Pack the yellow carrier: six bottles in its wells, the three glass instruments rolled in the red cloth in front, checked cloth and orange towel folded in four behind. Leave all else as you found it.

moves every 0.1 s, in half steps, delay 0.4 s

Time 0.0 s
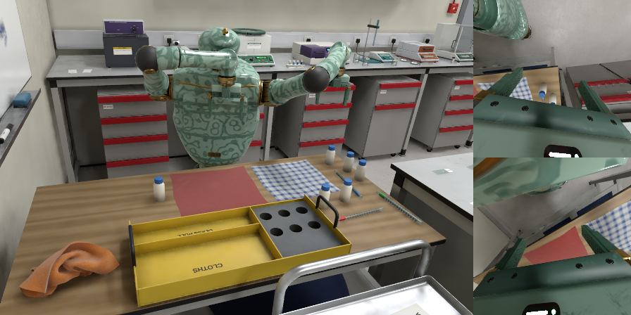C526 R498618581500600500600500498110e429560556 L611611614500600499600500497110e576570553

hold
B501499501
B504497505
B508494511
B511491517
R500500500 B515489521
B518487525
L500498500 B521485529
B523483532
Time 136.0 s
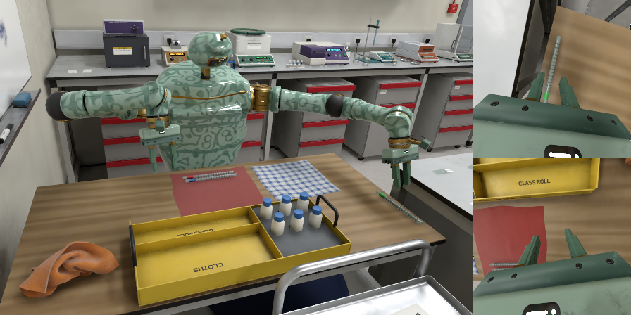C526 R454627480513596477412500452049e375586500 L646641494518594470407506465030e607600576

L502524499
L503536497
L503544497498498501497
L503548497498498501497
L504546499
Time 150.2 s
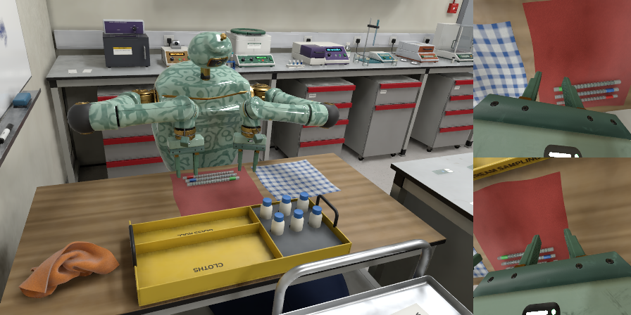C526 R469642498504599489406500466046e395591489 L518646520497599487400497498041e589601547

R506506509 L514496498504482499500
R506502507 L510498499501488498500
hold
R501500502 L500498500500498500500
hold
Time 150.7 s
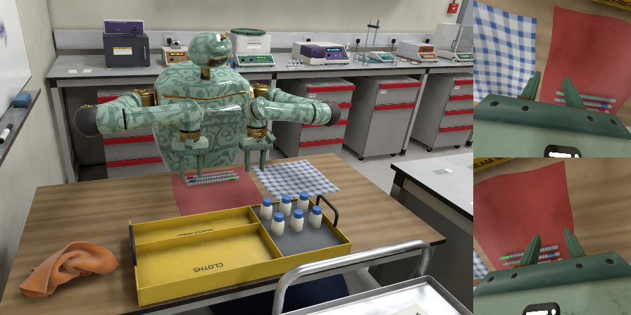C526 R472645501503600491405500468046e399593488 L525645519502600491404499472044e591600549

hold
B499500500
B492499500
B478497500
R497496505500500500500 B462495500
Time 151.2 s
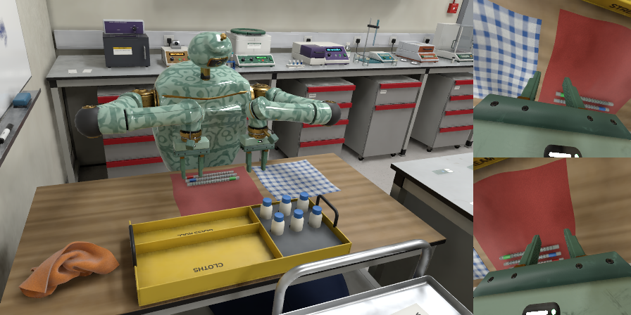C526 R472645502503600491405500468046e400593488 L526645518503600492405500468044e591600550

B450493501
B444492501
B443492500
R500500500 B448493500
B457494500
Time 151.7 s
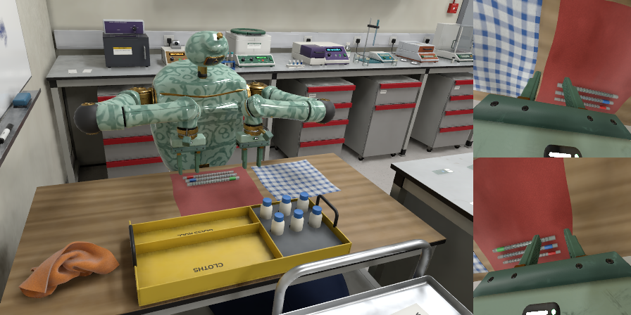C526 R468645512502600492405500468046e397593495 L521645528503600492405500468044e588600557

B471496500
B487499500
hold
L503502497
hold
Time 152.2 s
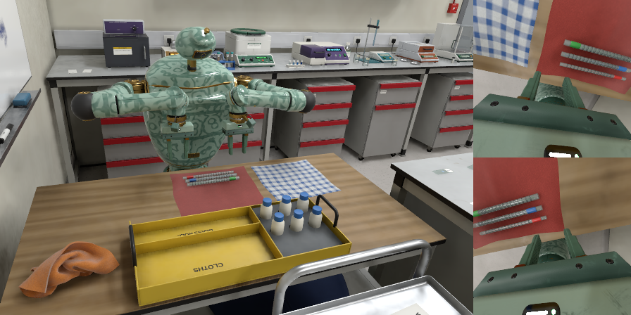C526 R456645537503600491405500468046e384593520 L509645553503600491405500468044e575600583

hold
hold
hold
R501514502502500501500 L501514502502500501500
R501530504504500501500 L502530506504500501500
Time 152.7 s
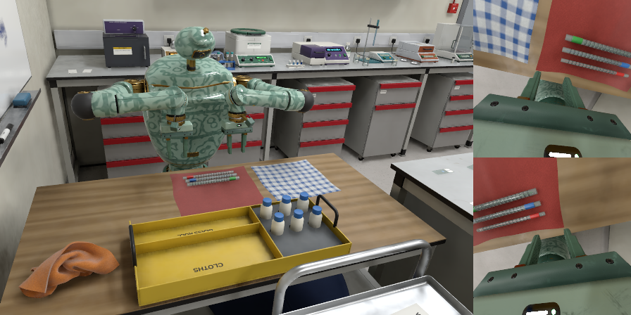C526 R455645538503600492405500468046e383593523 L509645554503600492405500468044e574600586

R503548503507500502500 L503548505507500502500
R503556505509500502497 L504556507507500502500
R503552505507500502500 L502552508507502502500
R503542503505500503500 L502542506507502502500
R503530503504500501500 L501532504
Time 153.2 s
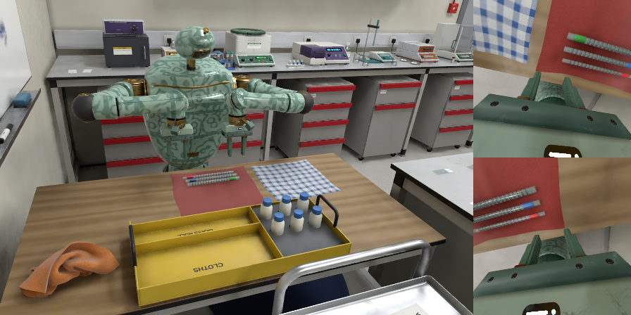C526 R456650538502600494405500468046e384595523 L509649555503600494405500468044e574602586

R501520502 L501522504502500501500
R499510502
L501502502
hold
R500498500
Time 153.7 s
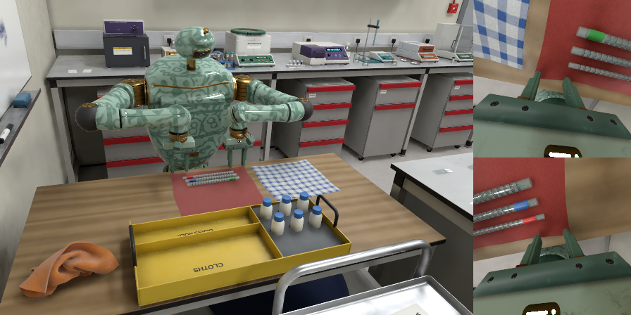C526 R457661539500600500405500468043e385603522 L509661556500600500405500469044e575610587

hold
hold
hold
R500498500
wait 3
R500500500
R500502500 L500502500
R501504502 L500504500
R501504502 L499504502
R498504501 L499504502
